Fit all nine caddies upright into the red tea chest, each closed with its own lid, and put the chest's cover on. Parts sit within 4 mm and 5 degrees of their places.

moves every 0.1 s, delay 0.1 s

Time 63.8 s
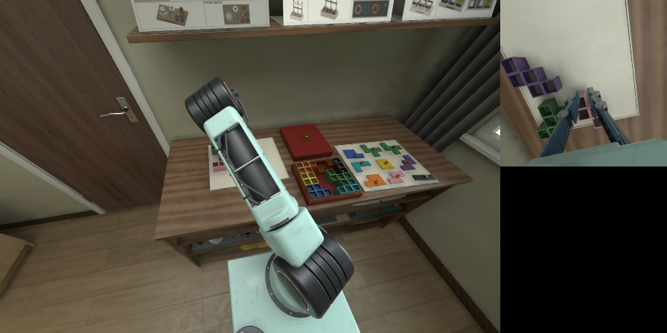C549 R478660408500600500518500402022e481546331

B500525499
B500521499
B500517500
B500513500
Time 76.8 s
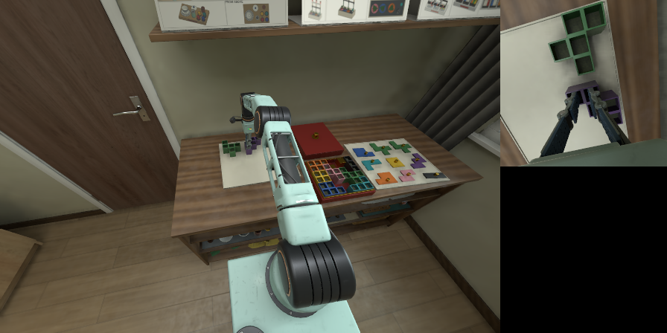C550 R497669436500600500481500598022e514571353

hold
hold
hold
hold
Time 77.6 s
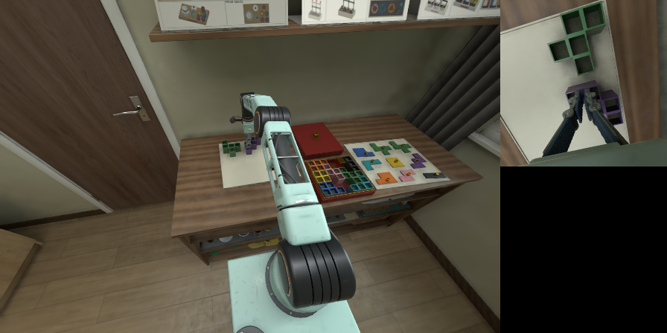C550 R497669436500600500482500598006e514571353

R500477499
R502465500
R507461498500502500500
R526469493499510500500
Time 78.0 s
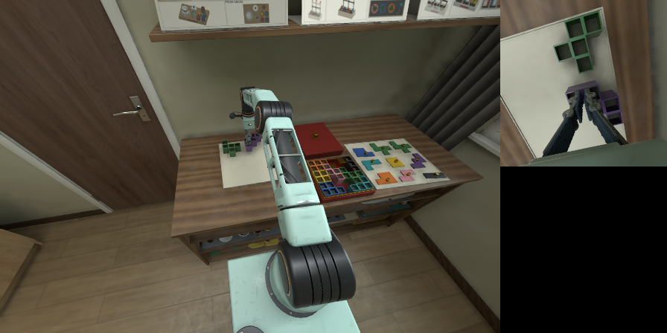C550 R498660435500600500482500598006e514565352

R545482488499518500500
R556493485500522500500e523467489
R560498484500523500500e522472489
R559499484500523500500e523480492
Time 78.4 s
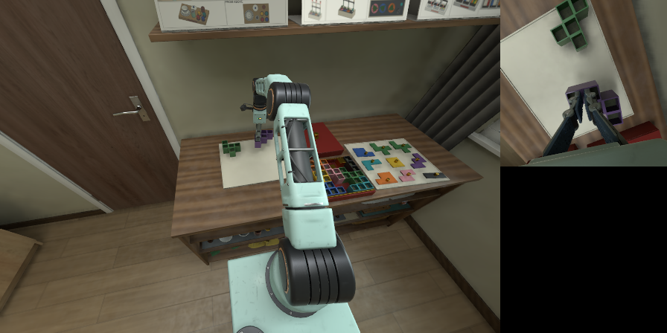C550 R514651431500600500505500600006e522551348

R561500484499524499500
R561500484499524499500
R559500484500523500500
R561499484500523500500
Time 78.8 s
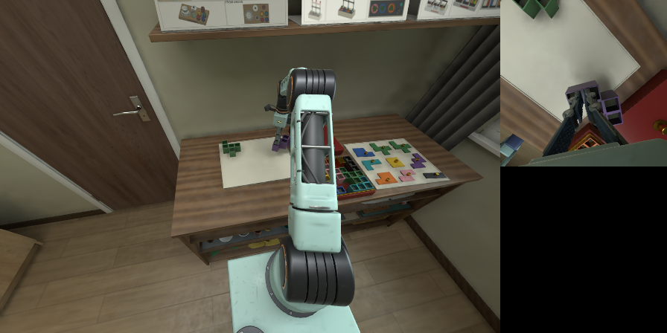C550 R540651423500600500540500592006e533544344

R561499484500523499500
R561500484500524499500
R558500484500523500500
R561500483500523499500
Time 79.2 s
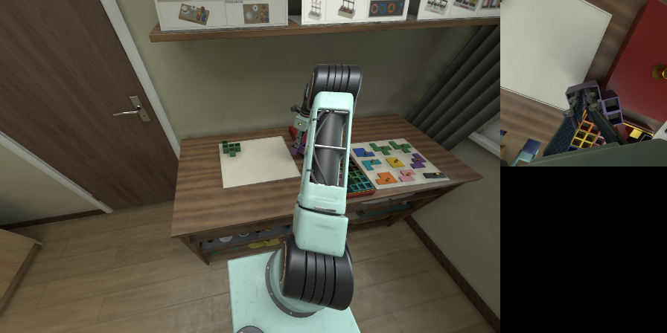C550 R567651416500600500569500572006e543541341

R560500484500523499500
R559500484500524500500
R559500484500523500500
R552502486500520499500
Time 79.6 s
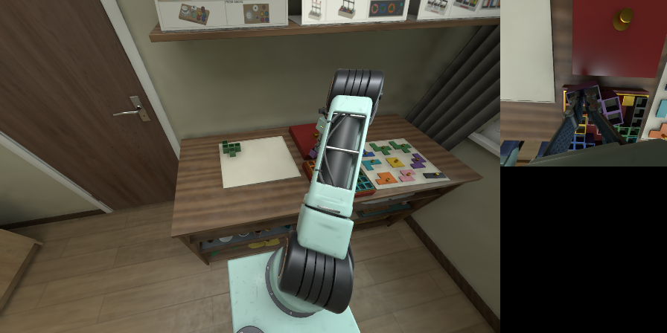C550 R593651409500600500590500543006e554543339

R542504489500516499500
R527506493500511499500
R515507496500506500500
R506504499
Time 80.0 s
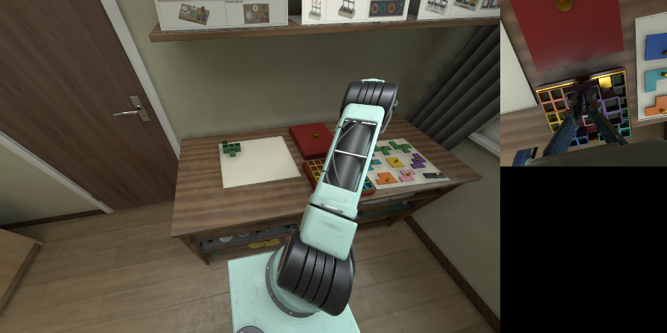C550 R611653403500600500598500519006e563548338

R501501500
R499500500500500499500
hold
R500499500
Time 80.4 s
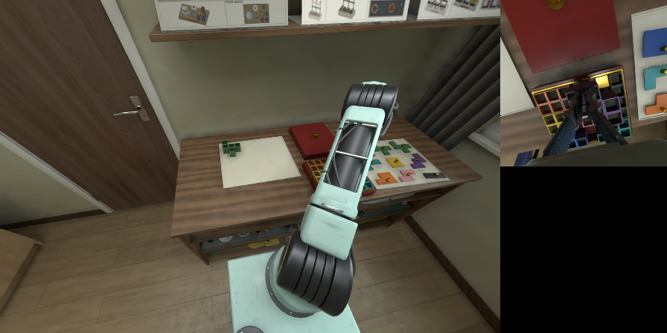C550 R613654403500600500599500517006e564549338

hold
hold
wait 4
R500503500
R500506501
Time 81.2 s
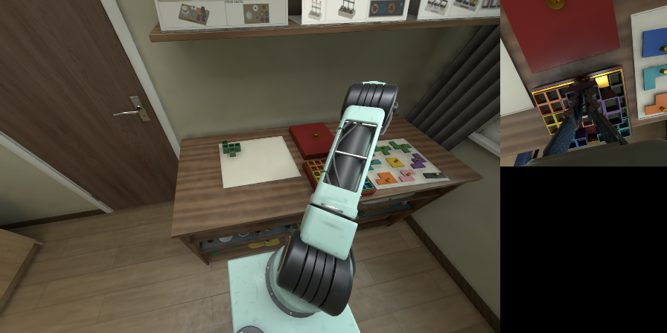C550 R613654403501600500599499517006e564549338

R500507501
R500507500
R500510500
R500513500
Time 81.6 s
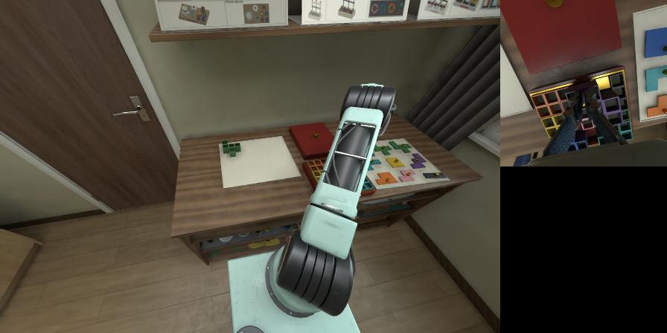C550 R613657403501600500599499517006e564551339

R500509500
hold
R500499500
hold
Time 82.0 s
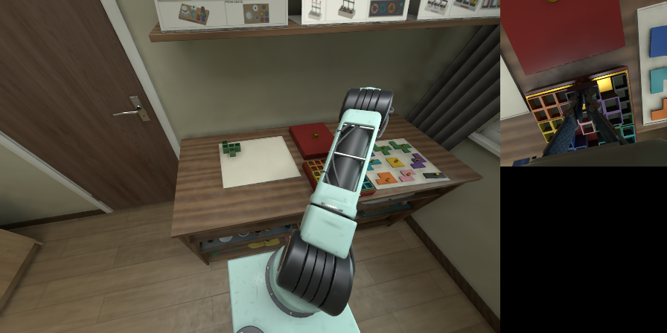C550 R613660403501600500599499517006e564553339

R500501500
R500508500
R500515500
R500516500
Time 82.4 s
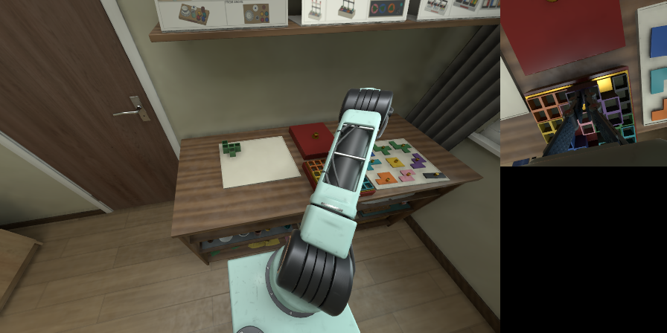C549 R613662403501600500599499517006e565553340

R500512500
R500507500
R500504500500500500516
hold
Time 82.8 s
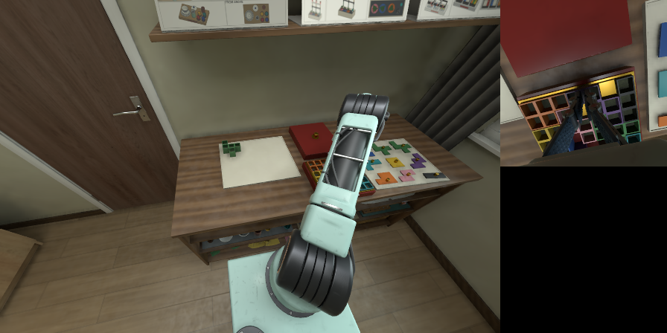C550 R613667403501600500599499517006e565556341

hold
hold
hold
hold
R500490500
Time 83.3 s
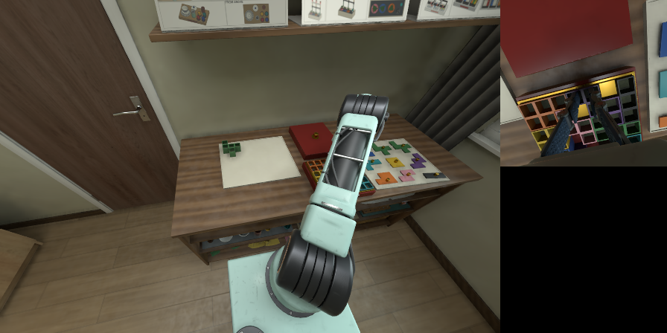C550 R613668403501600500599499517022e565557341

R498479500
R483474503500495500500
R465476507500489500500
R450486510500484500500
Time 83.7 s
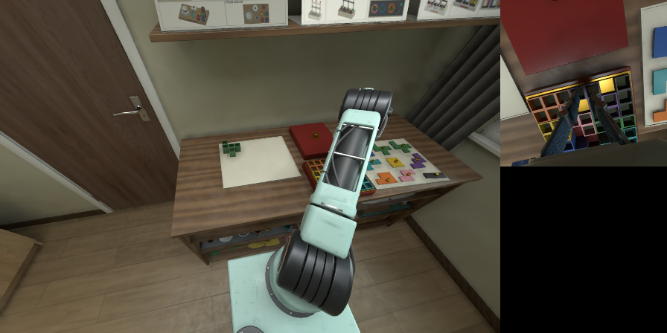C549 R610660404501600500598499520022e563551340

R442495511500481500500e470483503
R439500512499480500500
R439500511499480500500
R439500511500480501500
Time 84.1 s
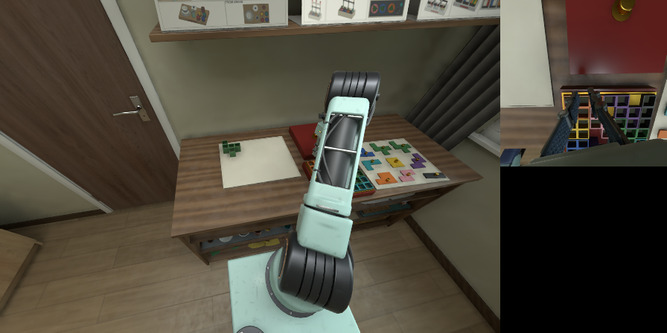C550 R586657409501600500589499545022e551543340

R440499511500480501500
R440500512500481500500
R439500512500481500500
R438500511500480500500
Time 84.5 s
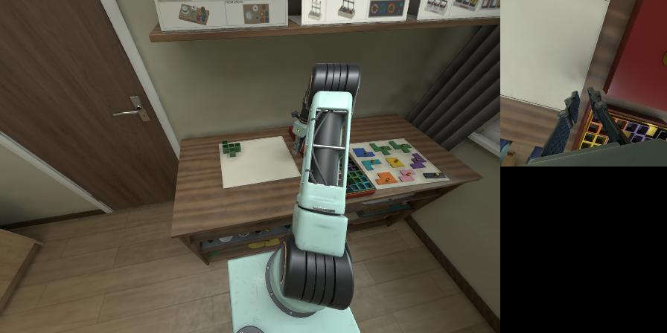C550 R560657414500600500572499570022e540541341

R439499511500480500500
R438500512500480501500
R440500512500481501500
R440500511500481500500
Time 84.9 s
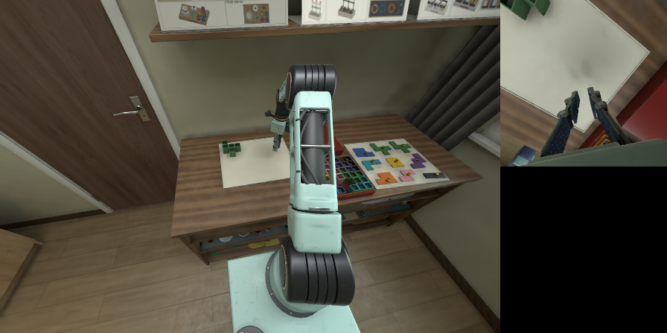C549 R533656419500600500547500588022e529542343

R440500511500480500500
R440500511500480500500
R440500511500481501500
R439500511500481501500
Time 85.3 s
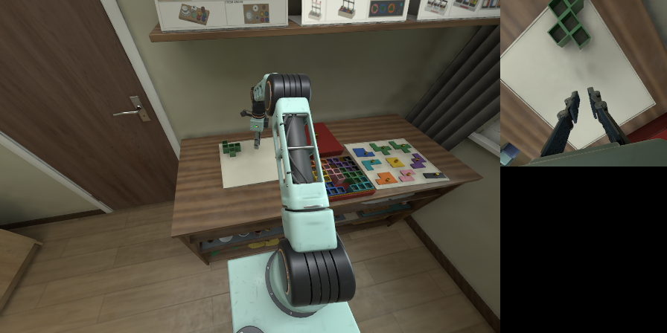C550 R506656424500600500519500598022e518548346

R442500511501481500500
R449502510501483500500
R457504508500486501500
R473507505500491501500
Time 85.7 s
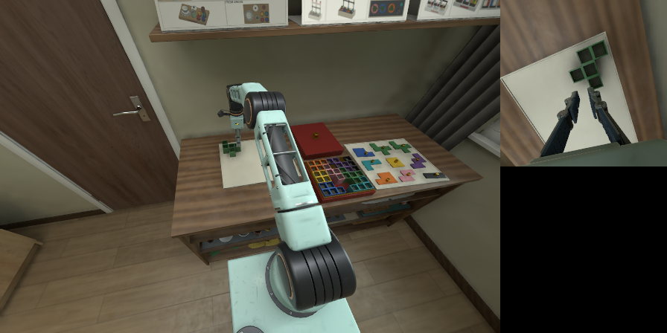C549 R481657429500600500490500600022e506560349

R485508503501495501500
R494504502
R498502501500500500500
hold
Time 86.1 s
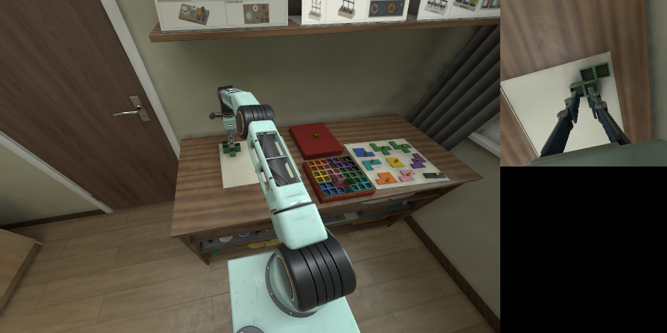C550 R473659431500600500481500598022e502568350

hold
hold
hold
R500507501
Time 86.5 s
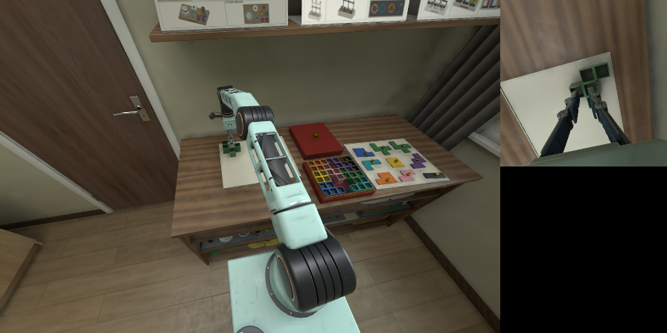C550 R473659431500600500481500598022e501569350

R501514501
R501516501
R500514501
R500512500
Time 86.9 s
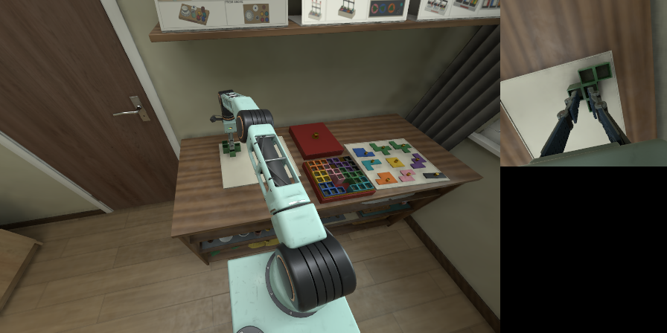C550 R473665431500600500481500598022e501572351

R500511499
R500507500
R500503501
hold
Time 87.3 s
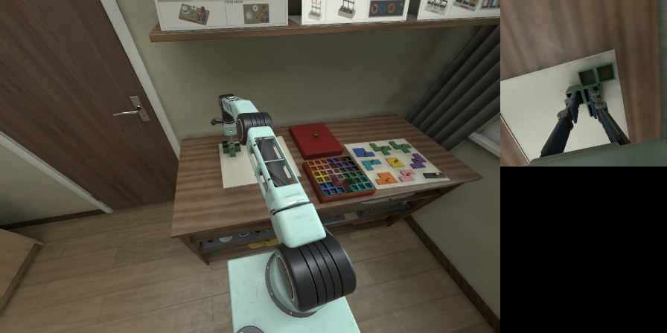C550 R473669431500600500481500598022e501575351

hold
R500500500500500500478
hold
hold
hold
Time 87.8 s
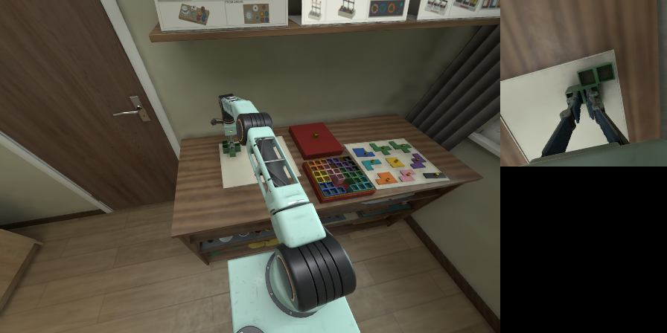C550 R473669431500600500481500598008e501575351

hold
hold
hold
hold
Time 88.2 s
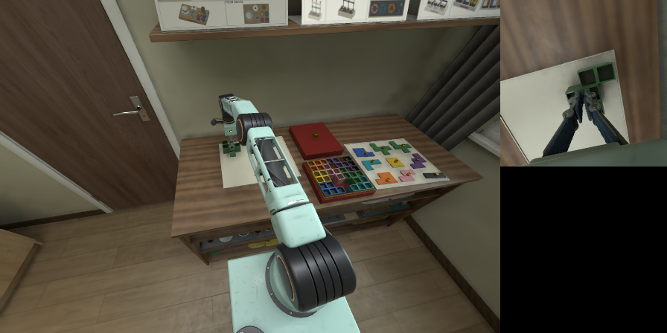C550 R473669431500600500481500598006e501575351

R500489500
R500477499
R500464498
R501460493
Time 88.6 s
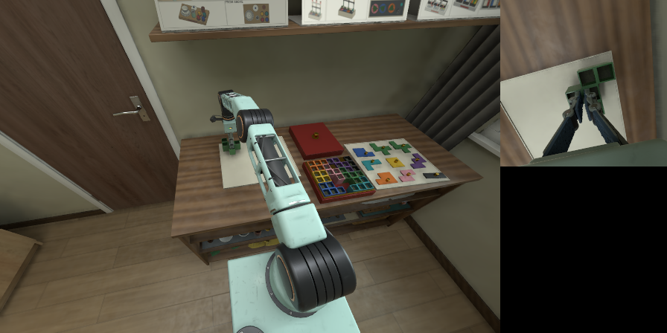C550 R473662431500600500481500598006e501572351

R503469480
R505483467
R506492456e505444475
R507496446
